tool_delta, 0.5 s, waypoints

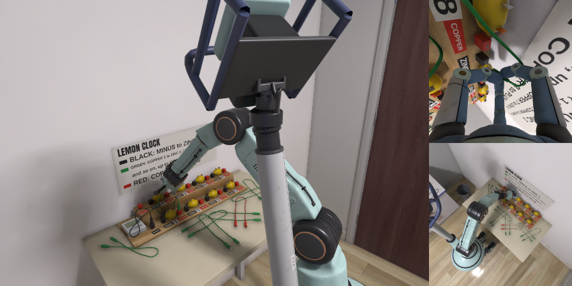R -226 577 1069, -23 57 79, -13 -82 55, 3, tips 0 -5 126, 11 2 133, -11 3 133. Base. Camera 697, -1 34 94, 100 4 0

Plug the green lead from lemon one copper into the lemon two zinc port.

R496493514492501503497t500500501i485496489m515494489
